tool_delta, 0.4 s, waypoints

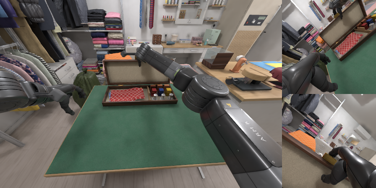R -8 245 660, -3 84 54, -4 -54 84, 59, tips 15 10 125, 24 84 125, 6 84 125, -10 40 66, -21 39 60. L -278 301 290, 1 98 18, -5 18 -98, 72, tips 15 -3 124, 24 -90 125, 7 -90 126, -10 -40 66, -21 -39 59. Base. Head -3 30. Camera 1269, 1 64 77, 100 -1 0

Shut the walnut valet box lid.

R500487483500500500492t500505499i500496500m500497499r500500498l500500498 L500500500500500500501t500499500i500500500m500500500r500500500l500500500 B500500500
